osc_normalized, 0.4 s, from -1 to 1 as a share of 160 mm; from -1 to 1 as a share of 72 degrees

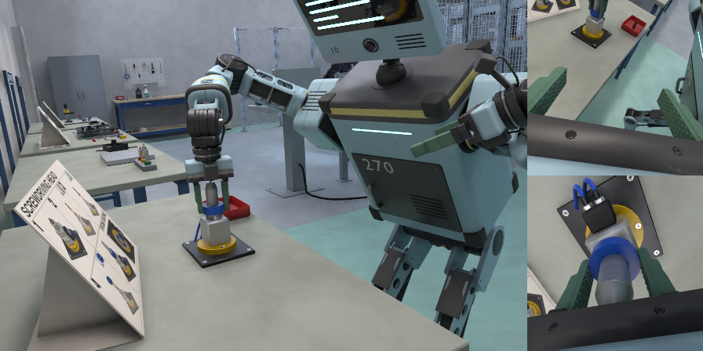R 512 -248 119, 0 0 -100, -92 39 0, 53. L 328 224 296, 15 -89 -42, -97 -21 9, 110. Base. Camera 1000 614 432, -59 -77 -24, -78 62 -7

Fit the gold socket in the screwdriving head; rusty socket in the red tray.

[-0.002, 0.002, -0.001, 0.001, -0.001, -0.004, -0.16, 0.000, 0.000, 0.000, 0.000, 0.000, 0.000, -1.00, 0.000, 0.000, 0.000]
